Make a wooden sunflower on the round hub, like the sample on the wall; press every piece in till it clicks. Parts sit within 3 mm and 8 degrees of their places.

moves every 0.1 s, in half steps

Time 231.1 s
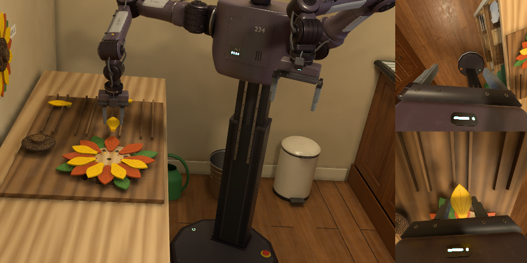C528 R441724673500600500600500506051e444624742 L582644576500600500407500537110e643568622

R556498408498570501500
R548502419498556501500
R540510436499538498500
R529520454499520498500
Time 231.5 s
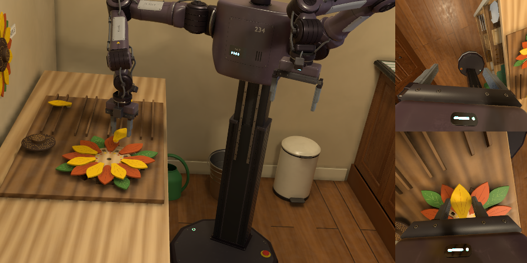C528 R451726656500600500595500470051e437624723 L583644576500600500407500537110e643567622

R517528477500508500500
R508528493
R503516501
R501504502498500501500
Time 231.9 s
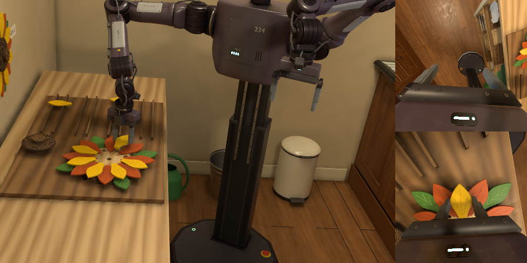C528 R452731654500600501595500468051e436625716 L582644577500600500407500537110e643567622

R501498502
hold
hold
R502502499
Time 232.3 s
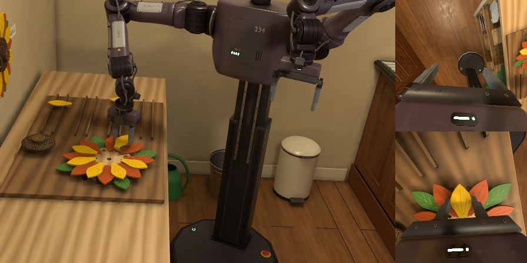C528 R452731654500600500595500468051e436625717 L583644577500600500407500537110e643567622

R502506499
R501508502e498496488
R502510503
R503510501
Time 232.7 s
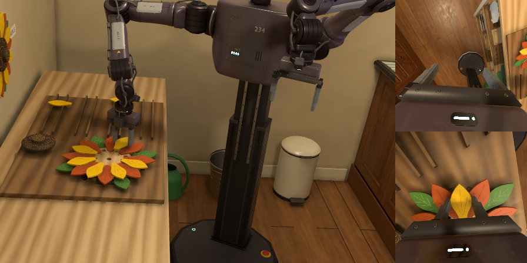C528 R452734654500600500595500468051e436624715 L582644577500600500407500537110e643567622

R503508501
R503504501
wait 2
R503500501500500500510
R503500501500500500508
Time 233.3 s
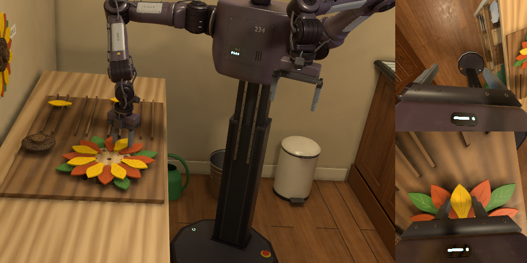C528 R452735654500600500595500468051e436625714 L582644577500600500407500537110e643567622

hold
hold
hold
hold
R503490501
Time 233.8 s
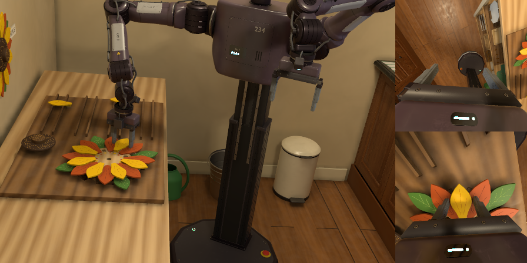C528 R452735654500600500595500468058e436625714 L582644577500600500407500537110e643567622

R502472499
R498466492500500500460
R495474482500500500460
R492486474500500500460
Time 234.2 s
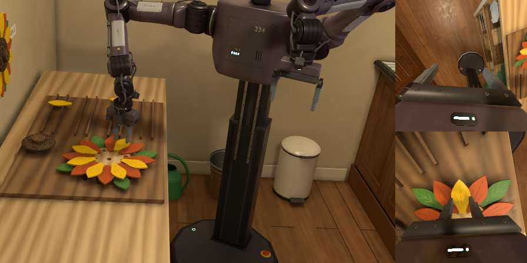C528 R451729652500600500595500468030e436624715 L583644577500600500407500537110e643567622

R491494468500500500470
R492502470
R493506476
R496506484
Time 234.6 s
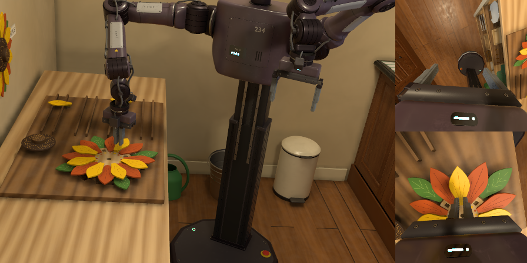C528 R449730645500600500595500468002e436624709 L582644576500600500407500537110e643567622

R498508492
R500514496
R502520499
R501524502
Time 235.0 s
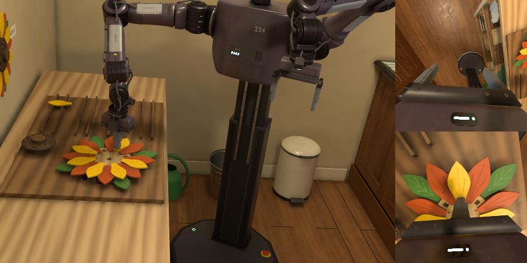C528 R448733644500600500595500468000e436625706 L583644577500600500407500537110e643567623

R501526502e500502484
R501530502
R502532503
hold
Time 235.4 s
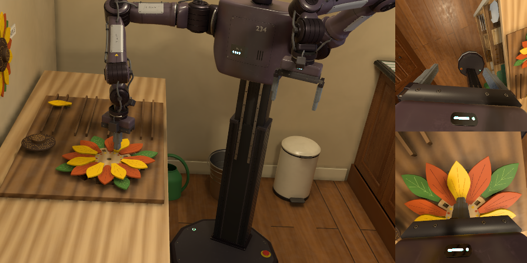C528 R448733644499600500595500468000e436624704 L583644577500600500407500537110e643567622

hold
hold
R499498507500502500540
R492466514500504500540
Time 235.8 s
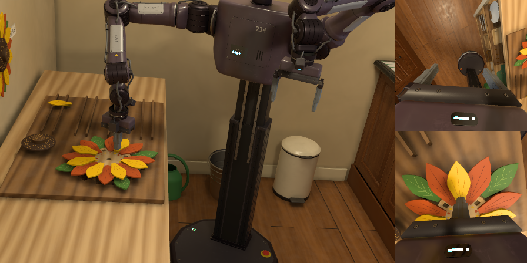C528 R448733644500600501595500467000e436625705 L583645577500600500407500537110e642568622

R467446539497514499540
R446450575497524499540
R435472597500532500540
R429490598500536500535
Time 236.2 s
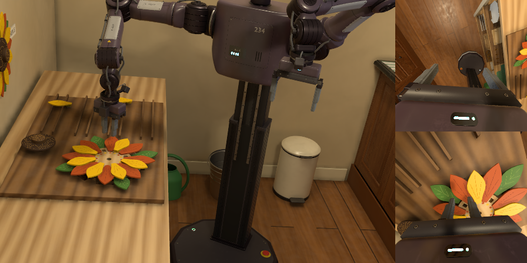C528 R437724657500600500588500452038e438623724 L583644577500600500407500537110e643567623

R425500595500538500500
R423502592500538500500
R423500592500538500500e528508558
R425500595501538502500e527512551
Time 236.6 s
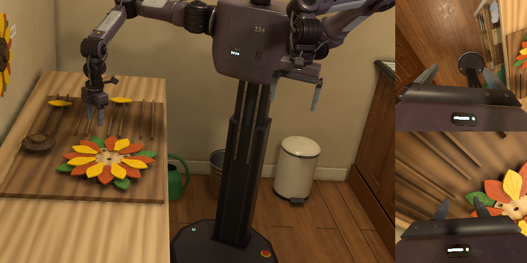C528 R419725678500600500570499429059e443624741 L582644576500600500407500537110e643568622

R427498594501536502500
R428498596500536500500
R428500596500538500500
R426500593501538502500
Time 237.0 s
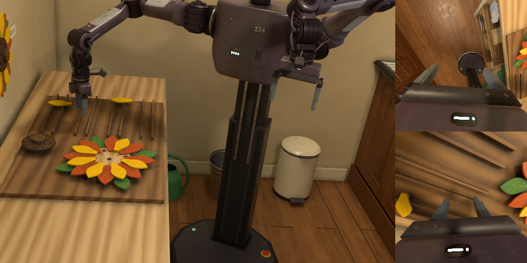C528 R402725699500600499547499412059e448625749 L583644577500600500407500537110e643568622

R426500593503536501500
R426500593500536500500
R430500588500534500500e490504478
R437498584501532502500
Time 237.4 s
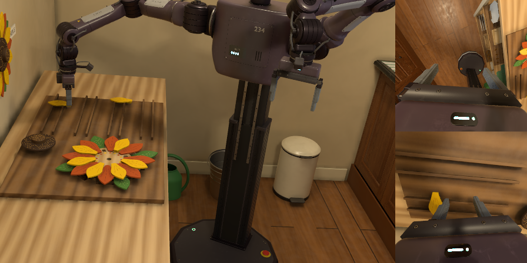C528 R385725718501600500522499402059e447625747 L582644577500600500407500537110e643568622

R445500573501524502500
R453502563501516502500
R461504550501510502500
R471508537
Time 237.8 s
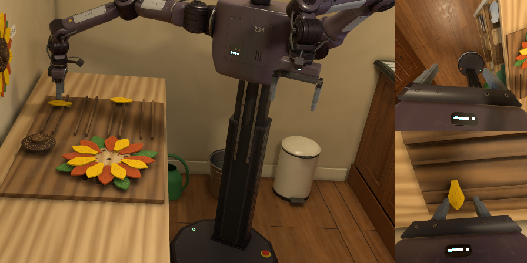C528 R374726732501600500508500400059e442625738 L582644577500600500407500537110e643568622

R482514522
R497516511
R503510505
hold
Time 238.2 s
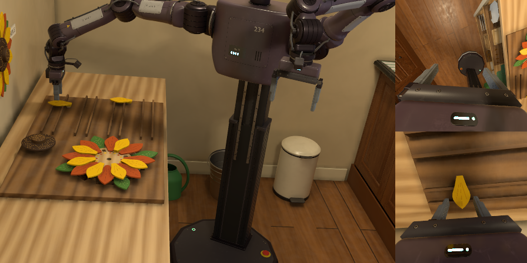C528 R371729735500600500507500400059e440625734 L582644577500600500407500537110e643568622

R504496500
hold
hold
hold
R503498501
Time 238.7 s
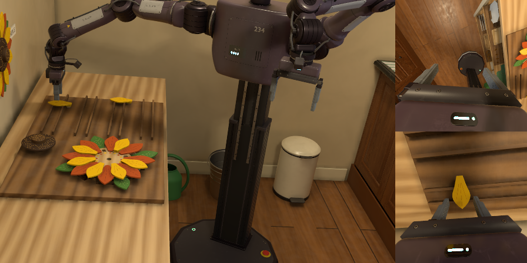C528 R371729735500600500507500400059e440625734 L582644577500600500407500537110e643568622

R503506501
R504522500
R504532500500502500500
R504530500
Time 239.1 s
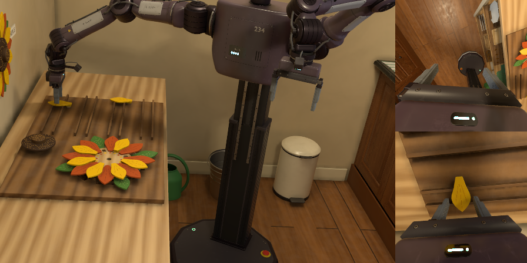C528 R371734735500600500507500400059e440626731 L582644577500600500407500537110e643568622

R505522501
R503512501
R503504501
hold
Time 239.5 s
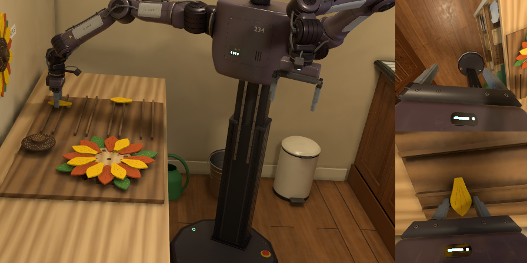C528 R371738735500600500507500400059e439627730 L582644577500600500407500537110e643568622

hold
hold
R503496501500500500481
hold
hold
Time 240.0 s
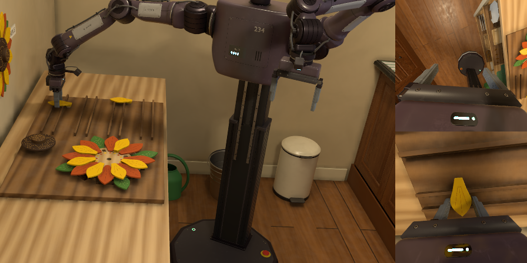C528 R371738735501600500507500400051e439627730 L582644577500600500407500537110e643568622

hold
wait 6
R505496501
hold
hold
